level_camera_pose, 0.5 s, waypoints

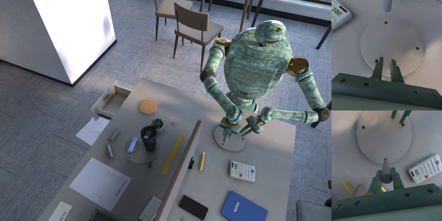R 362 1175 746, 1 100 1, 83 -1 -56, 25. L 495 1272 817, -61 77 -18, -28 1 96, 19. Base. Camera 2053, 0 78 62, 100 1 0
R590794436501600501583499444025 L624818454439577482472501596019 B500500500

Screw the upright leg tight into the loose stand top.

R589793436501600500583499444015 L624817455439577482472500596019
